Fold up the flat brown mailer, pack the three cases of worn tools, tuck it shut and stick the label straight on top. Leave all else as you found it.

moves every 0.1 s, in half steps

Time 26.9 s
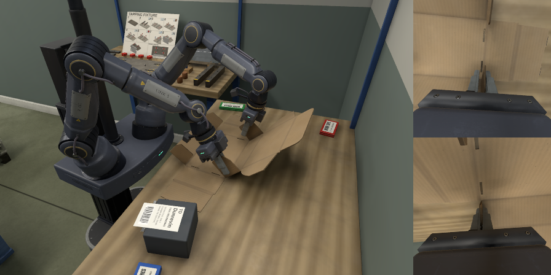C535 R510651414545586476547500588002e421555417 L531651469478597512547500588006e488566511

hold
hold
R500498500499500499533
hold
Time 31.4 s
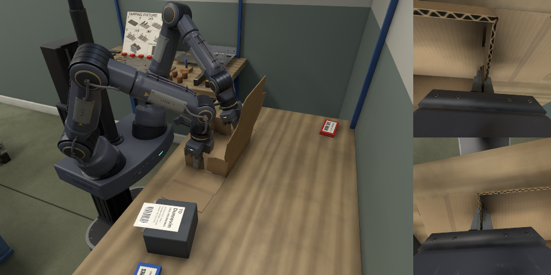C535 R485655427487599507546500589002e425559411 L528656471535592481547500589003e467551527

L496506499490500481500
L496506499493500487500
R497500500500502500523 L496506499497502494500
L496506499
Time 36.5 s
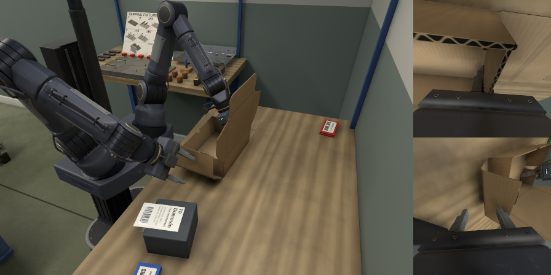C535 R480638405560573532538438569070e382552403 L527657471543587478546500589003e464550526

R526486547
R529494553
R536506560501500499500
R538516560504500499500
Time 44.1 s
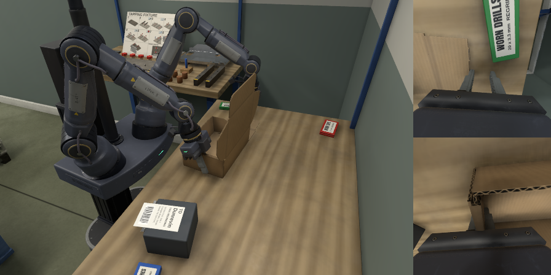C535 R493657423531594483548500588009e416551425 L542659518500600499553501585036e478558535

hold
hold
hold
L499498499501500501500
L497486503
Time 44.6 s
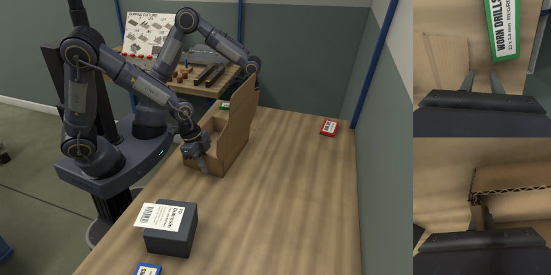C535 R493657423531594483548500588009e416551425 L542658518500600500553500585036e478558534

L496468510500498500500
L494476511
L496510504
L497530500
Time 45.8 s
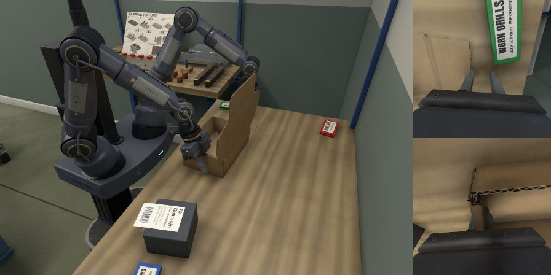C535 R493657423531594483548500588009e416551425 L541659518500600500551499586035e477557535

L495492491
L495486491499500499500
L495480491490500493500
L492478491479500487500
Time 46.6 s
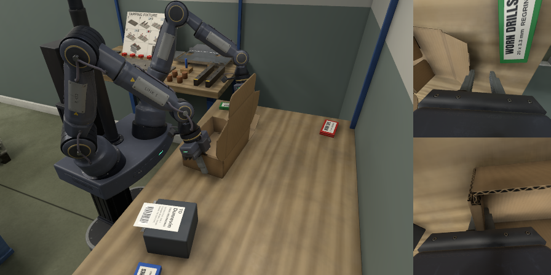C535 R493657423531594483548500588009e416551425 L539652515515592464549524584034e467554545

L481486469449492508500
L477488464456492515536
R503508497497500494500 L475490460461494518500
L478486463469496516500
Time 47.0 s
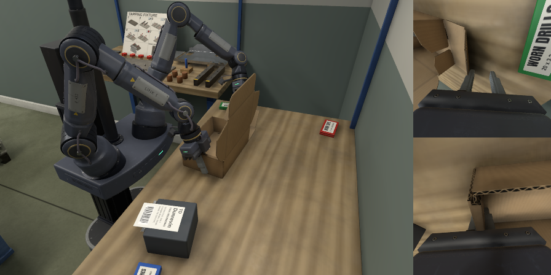C535 R493657423531594483548500588009e416551425 L535649508510578438540554574035e468555549

L481476469480498511500
L484468471489500505500
L481464466493502501500
L481464466497500500500
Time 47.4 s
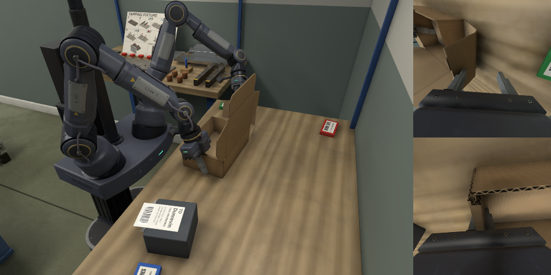C535 R493657423530594483548500588009e416551425 L532642502507573432537561570070e465554549

L475466457
L468468447
L466474439
L464482434
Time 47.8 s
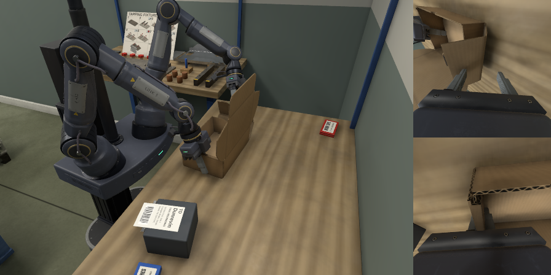C535 R493657422530594483548500588009e416551425 L526636490507573432537561570071e459552549

L466500430497500503500
L470514432494500503500
L477514442501500499500
L482510453511500495500
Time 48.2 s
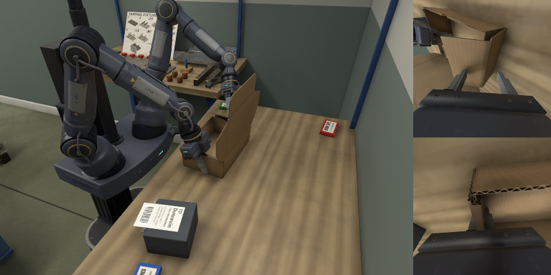C535 R493657422530594483548500588009e416551425 L520638477507573432537562570071e459551547

L484508460519500490500
L487510463526500486489
L492514474533500479500
L500518492537498475482
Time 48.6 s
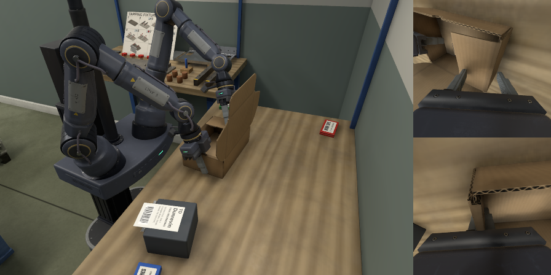C535 R493657422530594483548500588009e416551425 L518641470516584449543541581071e459551545

L506518500537498475500
L508522503537498475476
L507534504537498478500
L504546504536500482473
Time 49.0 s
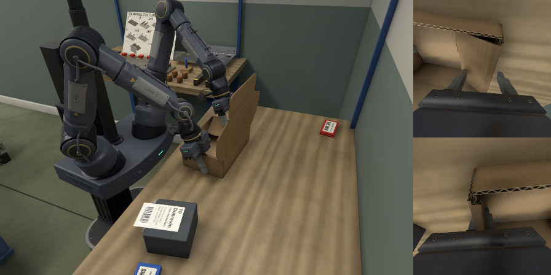C535 R493657422530594483548500588009e416551425 L520647471531591473547510588070e460550538

L503550509533500488500
L505546514528498489470
L507526519521498490500
L508506520514500495491
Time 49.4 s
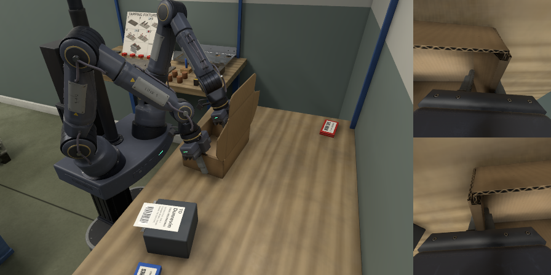C535 R493657423531594484548500588009e416551425 L521654473538592490547491588035e463550528

L508500520509500497500
L508502520506498497490
L505502514506498497490
L505502511504498499490
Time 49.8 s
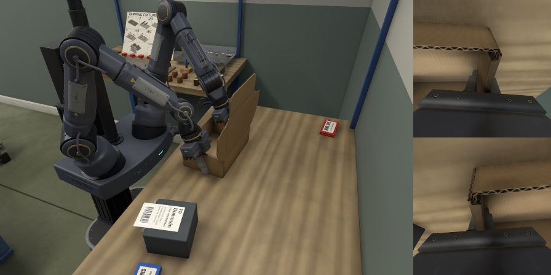C535 R493657423531594484548500588009e416551425 L522654475538592491546489588018e463550528

L503502509504498499490
L501502504504500499492
L501502504504500499493
L501502504504498499493
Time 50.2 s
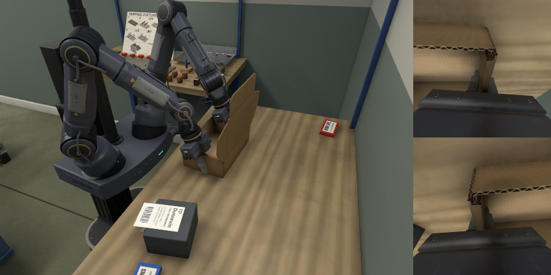C535 R493657423531594484548500588009e416551425 L522654475537592490547491588014e463550529

L500504503500498500493
L500504503496498501494
L500504503494498503494
L500506503494498503495
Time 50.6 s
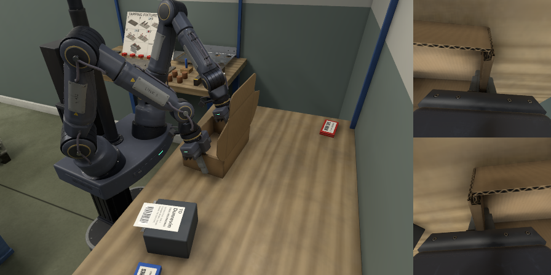C535 R493657423531594484548500588009e416551425 L522654475534592483547499588010e463550532

L500504503499498501495
L500504503500498500495
L500504503500498500495
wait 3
L501508504501500499507
L501512504
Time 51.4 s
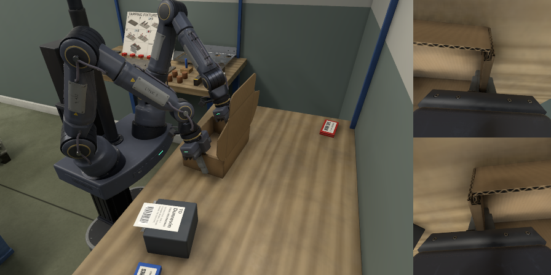C535 R493657423531594484548500588009e417551425 L522654475534592482547500588009e464550532

L501516504
L501524504
L501524504501498501507
L501524504
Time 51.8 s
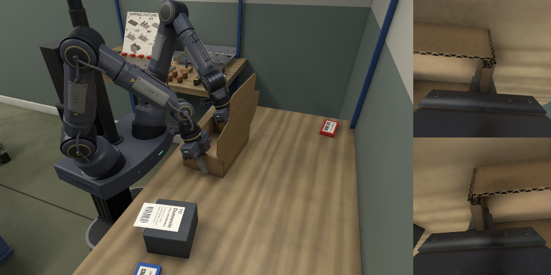C535 R493657423531594484548500588009e417551425 L521656475533593482547500588010e465551531

L501524504
L503526503
L503526503
L504528504
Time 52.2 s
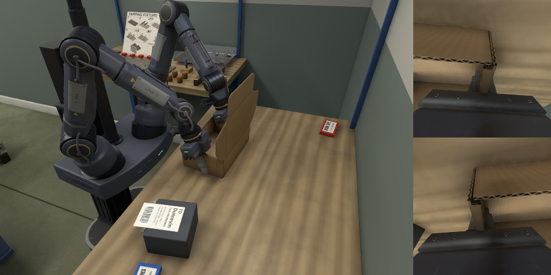C535 R493657423531594484548500588009e417551425 L521657475532593484547500588010e466551530

hold
hold
hold
R500500500500500500500 L500500500500500500500
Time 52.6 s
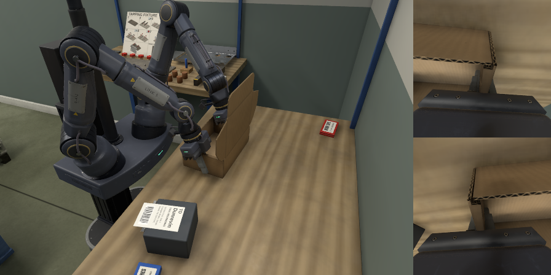C535 R493657423531594484548500588009e417551425 L521657475531594484547500588010e466551530

hold
R500500500
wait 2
R497498500 L497498500500500500500
hold
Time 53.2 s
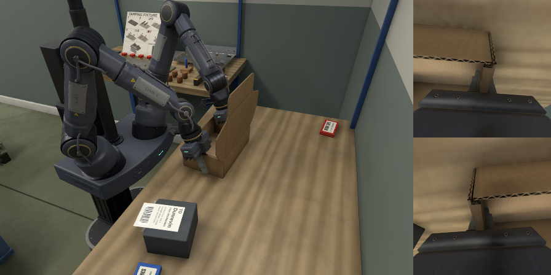C535 R493657423530594484548500588009e416551425 L521657475531594484547500588010e466551530

hold
hold
R499500501500500500521 L499498501499500499521
hold
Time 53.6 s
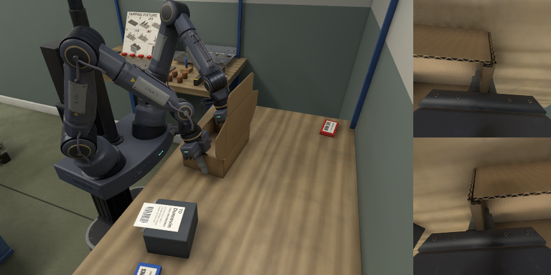C535 R493657423531594483547500588009e416551425 L521657475530594484547500588010e466551531

hold
hold
hold
hold
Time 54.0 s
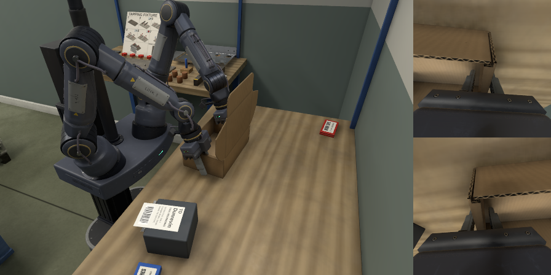C535 R493657423530594484548500588030e416551425 L521657475531594484547500588031e465551531

hold
hold
R500466500496500493500 L503466500497500494500
R501430501 L506430503496498493500
R500412506 L501404507
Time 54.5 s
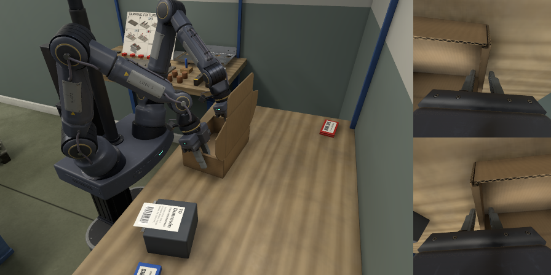C535 R494647423533593482548500588030e411549425 L522647476534593483546500589031e461550535

R497412500500498500506 L501400513
R479422484499498499500 L509426552
R457436467497500497513 L518460597501500501507
R440452458497500497500 L518488622503498503500
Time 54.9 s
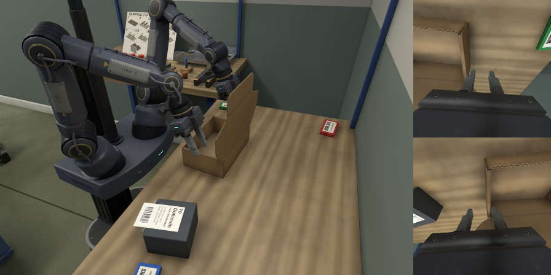C535 R488631418535592482547500588043e398547420 L525633490533593483546500589031e452549547

R432464449499500496507 L513502626503494506524
R427468445499500496500 L508512629504488510500
R434472452497500497500 L501518624507482513539
R461482471 L498526627508480517500
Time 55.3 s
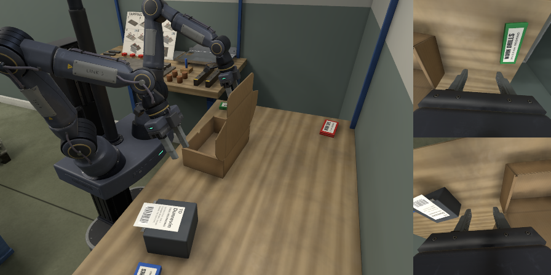C535 R473624407538591481547500588050e378548413 L526636518526596489537501593073e444550553

R485494490 L495532622510478519518
L495550593507482516500
R500500500 L496562559504488510500
L497544528
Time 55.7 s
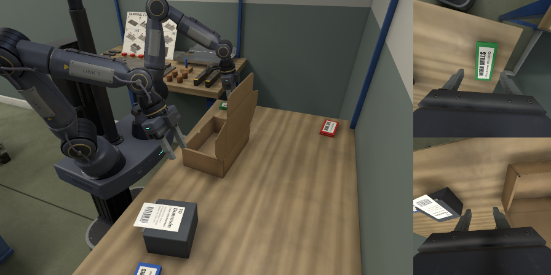C535 R473624407537591480547500588050e376549413 L525646535518598495527501596084e447550551

hold
hold
hold
hold
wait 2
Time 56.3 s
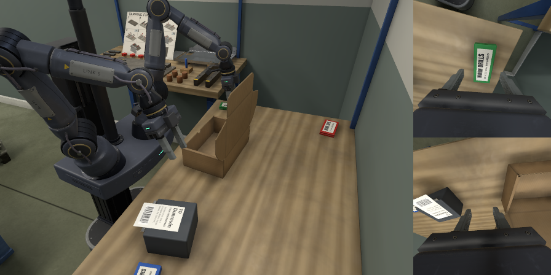C535 R473624407537591480547500588050e376549413 L525648536517598495526500597084e448550551

L500498500
hold
hold
hold
L497526503501500501500
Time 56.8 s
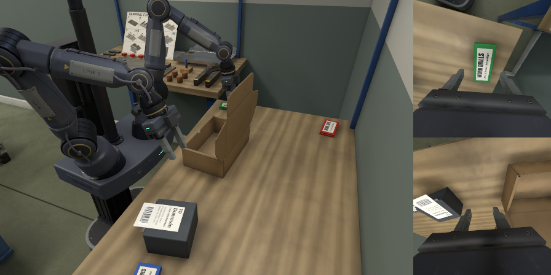C535 R473624407537591480547500588050e376549413 L525648536517598495526500597084e449550550

L497550506501500501490
L499548504
L499530501
L497514500
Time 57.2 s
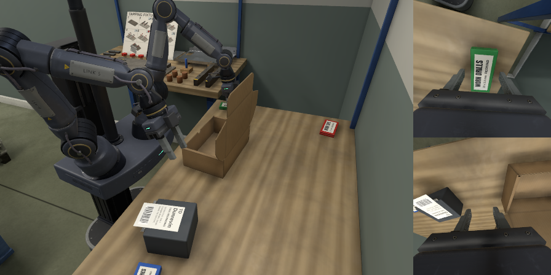C535 R473624407537591480547500588050e376549413 L525657537516599496526500597081e455550548

hold
hold
L497498500500500500469
hold
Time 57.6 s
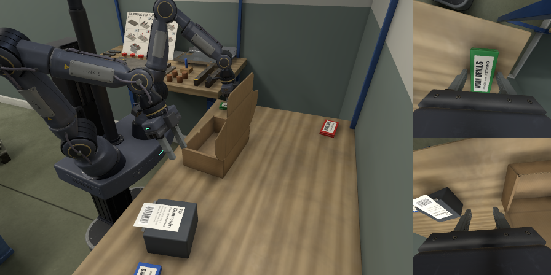C535 R473624407537591480547500588050e376549413 L525658537517599496526500597060e455550547

hold
hold
L500498500
hold
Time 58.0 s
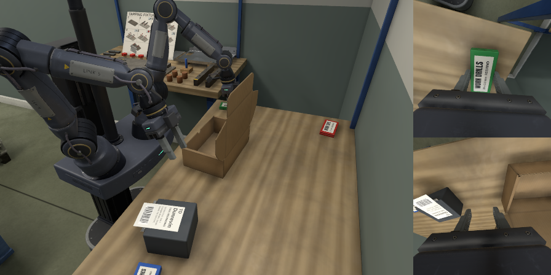C535 R473624407537591480547500588050e377549413 L525658537516599496526500597052e455550547

hold
hold
L497478500
L496454499
L496428490
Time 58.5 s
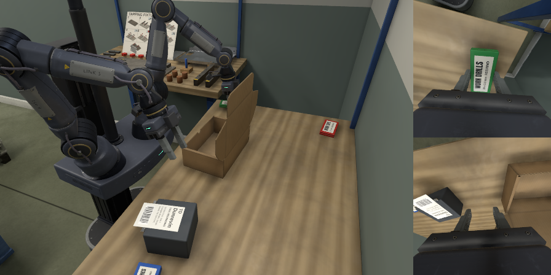C535 R473624407537591480547500588050e377549413 L525653537517599496526500597052e452550549

L493414476500502500500
L484420443500506500500
L475442410500510500500
L472462393500512500500
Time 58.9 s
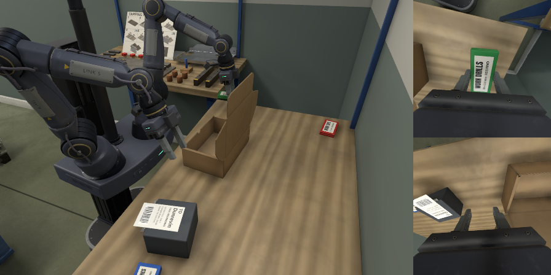C535 R473624407537591480547500588050e377549413 L522637525517599495530499595052e444550553

L470474388500512500500
L469484391500510500500
L469488391497508500500
L472494393497508500500
